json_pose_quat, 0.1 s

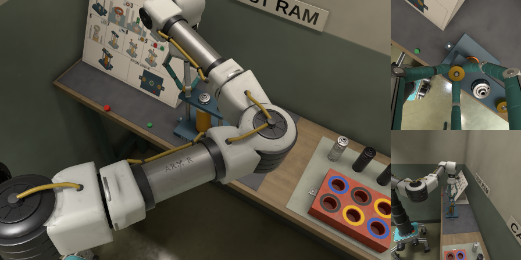R 560 -265 172, -1 0 -100, -13 -99 0, 22, tips 0 -17 198, 16 10 199, -15 9 199. Base. Camera -74 -487 938, 54 17 -82, 29 -96 0
{"arm": {"position": [0.560, -0.265, 0.172], "rotation": [0.000, 0.998, -0.067, -0.003], "gripper": 0.022, "thumb": [0.000, -0.017, 0.198], "index": [0.016, 0.010, 0.199], "middle": [-0.015, 0.009, 0.199]}, "base": [0.000, 0.000, 0.000]}

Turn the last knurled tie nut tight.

{"arm": {"position": [0.561, -0.264, 0.173], "rotation": [0.002, 1.000, 0.015, -0.002], "gripper": 0.021, "thumb": [0.000, -0.018, 0.198]}}
